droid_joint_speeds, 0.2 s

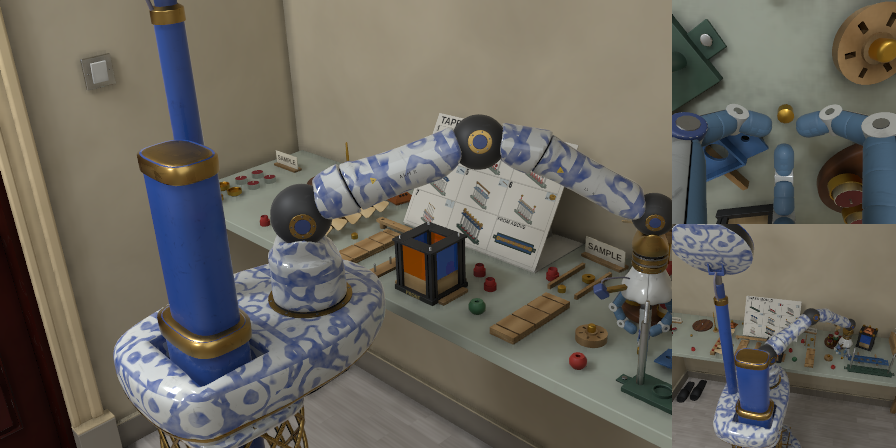R joints 35 66 -22 58 24 60 -87, 496 -431 39, 1 0 -100, 86 52 1, 24, tips 0 -20 133, 17 10 132, -17 10 133. Torso joints 533. Base. Camera -680 -1077 891, 55 72 -42, 77 -63 -8

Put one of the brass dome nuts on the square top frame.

[-0.01, 0.04, -0.02, -0.04, 0.03, 0.01, 0.13, 0.83, 0.000, 0.000, 0.000, 0.000, 0.000, 0.000, 0.000, 0.000, 0.000, 0.000, 0.000, 0.000, 0.00]
